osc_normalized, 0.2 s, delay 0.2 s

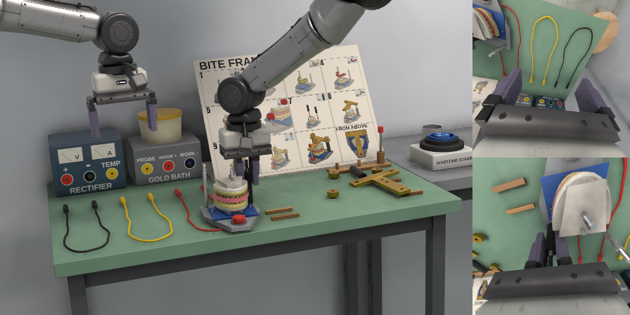R 3 -45 916, 0 -1 -100, 9 100 -1, 17. L -7 190 1054, 0 0 -100, 0 100 0, 94. Base. Camera -1326 369 1337, 93 -27 -26, -30 -95 -6

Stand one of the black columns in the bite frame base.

[0.000, 0.000, 0.000, 0.000, 0.000, 0.000, 0.43, 0.000, 0.000, 0.000, 0.000, 0.000, 0.000, -1.00, 0.000, 0.000, 0.000]
